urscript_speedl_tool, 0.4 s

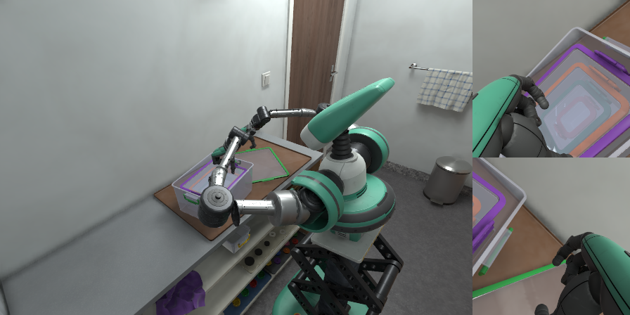R 10 674 1167, 2 100 3, -82 0 57, 37, tips 15 11 114, 15 84 119, 6 43 74, -10 40 66, -21 39 60. L -85 645 939, -1 100 -1, 74 0 -68, 43, tips 15 -4 125, 16 -80 113, 7 -44 74, -10 -41 66, -21 -39 59. Base. Camera 866, -3 54 84, 100 6 0

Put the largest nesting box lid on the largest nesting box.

speedl(in_tool([-0.130, 0.067, 0.095, 0.01, 0.02, 0.16]), a=5) # right
rq_move(187) # right
set_thumb([0.002, 0.008, 0.000]) # right
set_index([0.003, -0.020, -0.010]) # right
set_middle([0.000, 0.000, 0.000]) # right
set_ring([0.000, 0.000, 0.000]) # right
set_little([0.000, 0.000, 0.000]) # right
speedl(in_tool([0.225, 0.028, -0.010, 0.00, 0.02, 0.52]), a=5) # left
rq_move(181) # left
set_thumb([0.001, -0.034, -0.043]) # left
set_index([0.000, 0.010, 0.000]) # left
set_middle([0.000, 0.000, 0.000]) # left
set_ring([0.000, 0.000, 0.000]) # left
set_little([0.000, 0.000, 0.000]) # left
set_base([0.000, 0.000, 0.000])
